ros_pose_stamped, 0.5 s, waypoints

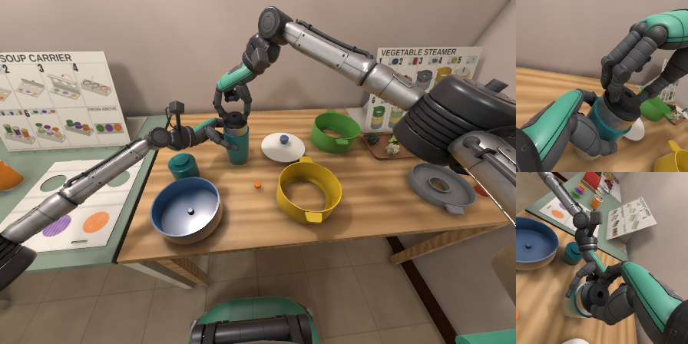R 611 21 173, -1 -2 -100, 24 97 -2, 40, tips 15 19 124, 24 73 125, 6 74 125, -10 40 63, -21 40 57. L 612 24 89, -9 -88 -46, -99 10 0, 72, tips 15 -3 124, 24 -90 126, 7 -90 125, -10 -43 56, -22 -42 51. Base. Head -5 39. Camera 169 -7 448, 64 -6 -77, -8 -100 2
right_pose: {position: {x: 0.6106, y: 0.0208, z: 0.1727}, orientation: {x: -0.119, y: -0.993, z: 0.010, w: 0.002}}
right_gripper: {position: 0.0396}
right_thumb: {thumb_x: 0.0153, thumb_y: 0.0187, thumb_z: 0.1240}
right_index: {index_x: 0.0243, index_y: 0.0729, index_z: 0.1247}
right_middle: {middle_x: 0.0060, middle_y: 0.0737, middle_z: 0.1250}
right_ring: {ring_x: -0.0100, ring_y: 0.0404, ring_z: 0.0634}
right_little: {little_x: -0.0209, little_y: 0.0395, little_z: 0.0575}
left_pose: {position: {x: 0.6122, y: 0.0242, z: 0.0891}, orientation: {x: 0.573, y: -0.635, z: 0.349, w: 0.383}}
left_gripper: {position: 0.0722}
left_thumb: {thumb_x: 0.0153, thumb_y: -0.0027, thumb_z: 0.1244}
left_index: {index_x: 0.0240, index_y: -0.0898, index_z: 0.1257}
left_middle: {middle_x: 0.0067, middle_y: -0.0901, middle_z: 0.1252}
left_ring: {ring_x: -0.0099, ring_y: -0.0430, ring_z: 0.0560}
left_little: {little_x: -0.0216, little_y: -0.0417, little_z: 0.0512}
base: {forward: 0.0000, left: 0.0000, turn_left: 0.000}
head: {pan: -0.081, tilt: 0.680}

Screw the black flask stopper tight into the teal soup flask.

right_pose: {position: {x: 0.6111, y: 0.0190, z: 0.1711}, orientation: {x: -0.567, y: -0.823, z: 0.009, w: 0.000}}
right_gripper: {position: 0.0246}
right_thumb: {thumb_x: 0.0181, thumb_y: 0.0528, thumb_z: 0.1132}
right_index: {index_x: 0.0223, index_y: 0.0549, index_z: 0.1207}
right_middle: {middle_x: 0.0060, middle_y: 0.0547, middle_z: 0.1190}
right_ring: {ring_x: -0.0099, ring_y: 0.0403, ring_z: 0.0584}
right_little: {little_x: -0.0202, little_y: 0.0406, little_z: 0.0535}
left_pose: {position: {x: 0.6117, y: 0.0239, z: 0.0893}, orientation: {x: 0.573, y: -0.635, z: 0.350, w: 0.382}}
left_gripper: {position: 0.0574}
left_thumb: {thumb_x: 0.0169, thumb_y: -0.0397, thumb_z: 0.1195}
left_index: {index_x: 0.0226, index_y: -0.0698, index_z: 0.1248}
left_middle: {middle_x: 0.0063, middle_y: -0.0721, middle_z: 0.1224}
left_ring: {ring_x: -0.0100, ring_y: -0.0431, ring_z: 0.0555}
left_little: {little_x: -0.0212, little_y: -0.0418, little_z: 0.0514}
